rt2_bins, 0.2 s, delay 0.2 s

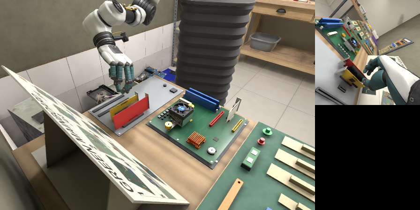R 557 -277 102, 41 6 -91, 42 87 25, 14, tips 15 32 124, 24 61 125, 6 61 125, -10 40 66, -22 39 60. Base. Camera 1028 -61 441, -76 -16 -62, -21 98 1

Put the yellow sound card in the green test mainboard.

0 128 128 123 128 128 128 219 128 128 128 128 128 128 128 128 128 128 128 128 128 128 128 128 128 128
